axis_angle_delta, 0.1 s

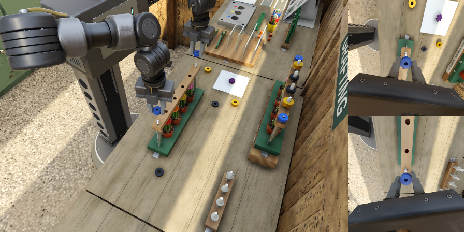R 460 -170 243, 0 1 -100, 89 45 0, 29. L 393 163 244, 0 0 -100, 99 12 0, 28. Camera 818 -540 847, -38 49 -78, 79 61 0

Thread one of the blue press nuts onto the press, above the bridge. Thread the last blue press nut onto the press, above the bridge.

right position: -0.1 -0.1 -0.2; gripper: 0.0
left position: -0.1 -0.1 -0.2; gripper: 0.0
